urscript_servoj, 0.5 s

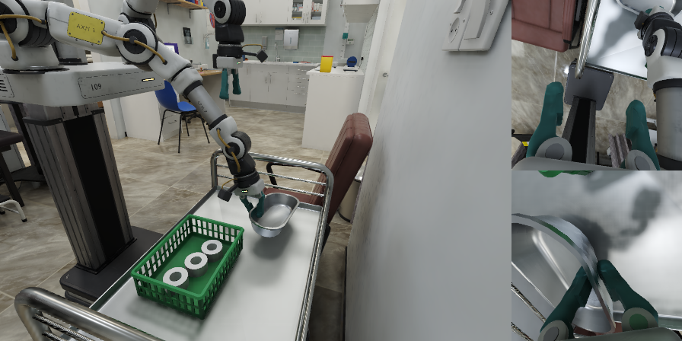R joints -20 93 -17 48 20 23 102, 607 -85 725, 31 -4 -95, -94 9 -32, 2. L joints -21 33 -3 96 2 51 17, 480 38 1018, 0 0 -100, 0 -100 0, 72. Torso joints 724. Camera 782 -628 1129, -28 85 -44, 94 33 3
servoj([-0.3501, 1.6306, -0.2929, 0.8416, 0.3408, 0.3984, 1.7767]) # right
rq_move(248) # right
servoj([-0.3660, 0.5718, -0.0500, 1.6787, 0.0330, 0.8912, 0.3028]) # left
rq_move(0) # left
set_torso([0.724])

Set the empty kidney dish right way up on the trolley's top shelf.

servoj([-0.3303, 1.7916, -0.3226, 0.6323, 0.3446, 0.4364, 1.8183]) # right
rq_move(212) # right
servoj([-0.3661, 0.5729, -0.0497, 1.6772, 0.0331, 0.8921, 0.3027]) # left
